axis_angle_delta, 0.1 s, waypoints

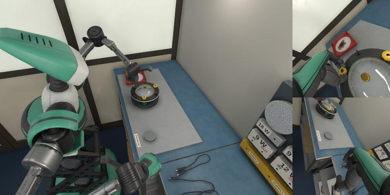R 363 -381 956, 1 0 -100, 71 70 1, 30, tips 16 16 107, 16 78 107, 6 43 74, -10 40 66, -21 39 60. L 461 234 906, 0 1 -100, -9 -100 -1, 22, tips 15 -29 125, 24 -64 126, 6 -68 125, -10 -40 66, -21 -39 60. Base. Camera 295 -664 1605, 19 72 -67, 96 -27 -1

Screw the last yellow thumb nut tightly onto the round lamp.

right position: 0.0 0.0 -0.1; gripper: 3.1; thumb: 0.0 -0.1 0.1; index: 0.0 0.0 0.1; middle: 0.0 0.1 -0.1; little: 0.0 0.0 0.0
left position: -0.3 0.0 -0.1; rotation: 0.00 0.02 -1.00 42.5; gripper: 0.3; thumb: 0.1 -1.3 -0.4; index: -0.1 0.6 -0.2; middle: 0.0 0.8 -0.2; ring: 0.0 0.0 -0.3; little: 0.0 0.0 -0.2
base: 0.0 0.0 0.0
